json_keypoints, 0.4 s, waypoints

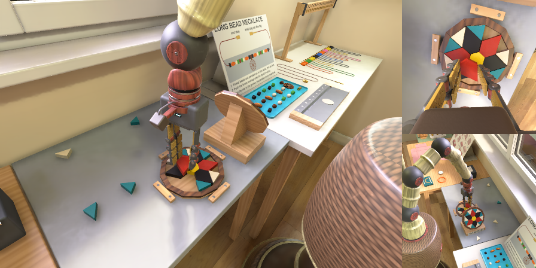R 350 406 816, 0 1 -100, -79 -61 0, 36. Camera 7 527 1202, 69 -33 -64, -39 -92 5
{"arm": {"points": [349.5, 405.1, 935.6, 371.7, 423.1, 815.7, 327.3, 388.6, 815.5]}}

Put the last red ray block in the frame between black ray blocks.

{"arm": {"points": [315.5, 410.0, 936.5, 339.3, 422.0, 816.4, 290.9, 399.0, 816.5]}}
